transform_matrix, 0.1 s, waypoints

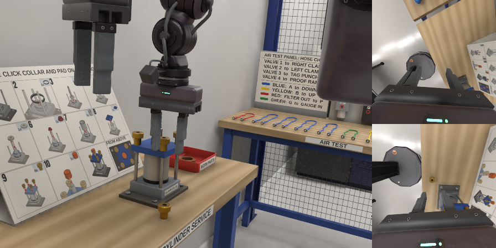R 406 22 146, 0 0 -100, 99 15 0, 38. L 378 277 292, 0 0 -100, 88 -48 0, 62. Base. Camera 27 678 358, 45 -87 -21, -88 -48 8
right matrix: -0.149 0.989 0.000 0.406 0.989 0.149 -0.004 0.022 -0.004 -0.001 -1.000 0.146; gripper: 0.038
left matrix: 0.481 0.877 -0.001 0.378 0.877 -0.481 0.000 0.277 0.000 -0.001 -1.000 0.292; gripper: 0.062
base: 0.000 0.000 0.000

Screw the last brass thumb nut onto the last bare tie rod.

right matrix: -0.685 0.729 0.000 0.400 0.729 0.685 -0.001 0.031 -0.001 -0.001 -1.000 0.104
left matrix: 0.481 0.877 -0.003 0.379 0.877 -0.481 0.001 0.276 -0.001 -0.003 -1.000 0.292
